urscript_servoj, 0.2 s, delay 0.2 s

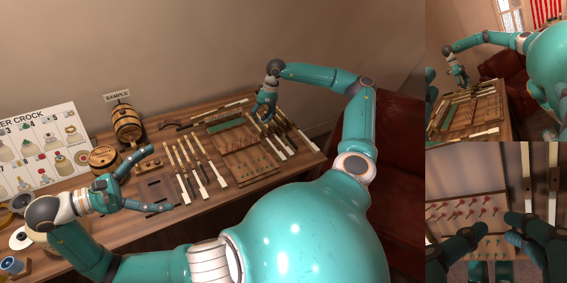R joints 116 81 -79 99 -67 87 -33, 507 -247 148, -6 17 -98, -22 -96 -16, 17, tips 0 -18 145, 12 17 147, -12 17 147. L joints 53 53 52 118 -33 95 -119, 279 273 393, -8 -99 -7, -93 10 -35, 126, tips 0 75 145, 12 -74 147, -12 -74 147. Torso joints 386. Base. Camera -67 315 893, 57 -32 -75, -49 -87 0
servoj([2.0245, 1.4127, -1.3707, 1.7280, -1.1628, 1.5178, -0.5830]) # right
rq_move(220) # right
set_thumb([0.000, -0.018, 0.145]) # right
set_index([0.012, 0.017, 0.147]) # right
set_middle([-0.012, 0.017, 0.147]) # right
servoj([0.9265, 0.9210, 0.9059, 2.0547, -0.5808, 1.6663, -2.0839]) # left
rq_move(0) # left
set_thumb([0.000, 0.075, 0.145]) # left
set_index([0.012, -0.074, 0.147]) # left
set_middle([-0.012, -0.074, 0.147]) # left
set_torso([0.386])
set_base([0.000, 0.000, 0.0000])

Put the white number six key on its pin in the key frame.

servoj([2.0996, 1.4084, -1.4495, 1.7144, -1.3062, 1.6046, -0.7016]) # right
servoj([0.9229, 0.9166, 0.9057, 2.0557, -0.5823, 1.6684, -2.0850]) # left
set_torso([0.387])
